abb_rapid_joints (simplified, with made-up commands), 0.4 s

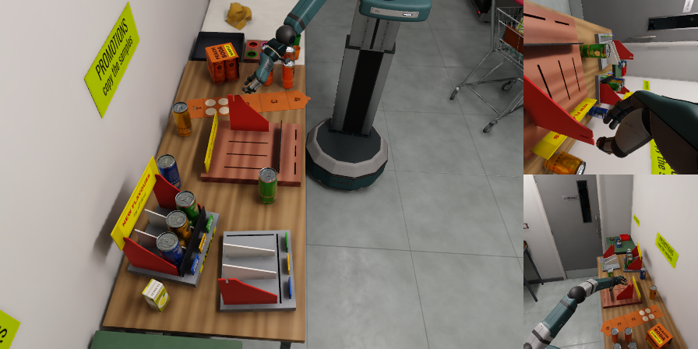R joints 35 65 58 0 -61, 719 -494 1168, 12 -73 -67, 99 16 0, 25, tips 15 27 124, 24 67 125, 6 67 125. Torso joints 890. Base. Camera 1864 -175 2110, -61 -14 -78, -22 98 -1
MoveAbsJ [35.3,65.3,57.6,-0.2,-61.4], v10, fine, tool0;
g_MoveTo 24.9;
Set_thumb [15.2,26.9,124.2];
Set_index [23.7,66.8,125.2];
Set_middle [6.4,66.8,125.1];
Set_torso [889.6];
Set_base [0.0,0.0,0.0];

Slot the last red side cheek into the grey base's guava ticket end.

MoveAbsJ [35.1,66.5,57.1,-1.2,-62.8], v30, fine, tool0;
g_MoveTo 24.6;
Set_thumb [15.5,27.2,124.3];
Set_index [23.7,66.8,125.5];
Set_middle [6.4,66.9,125.1];
